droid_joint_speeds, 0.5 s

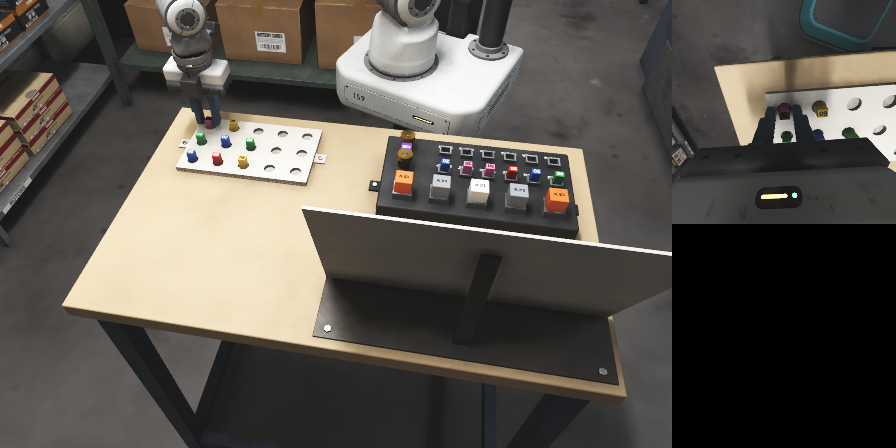R joints 32 25 121 0 34 -54, 436 -234 32, 0 0 -100, -38 93 0, 24. Torso joints 483. Base. Camera 1002 433 679, -54 -36 -76, -53 85 -2

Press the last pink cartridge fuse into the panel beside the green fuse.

[0.00, 0.01, 0.00, 0.00, -0.01, 0.01, 1.00, 0.000, 0.000, 0.000, 0.000]
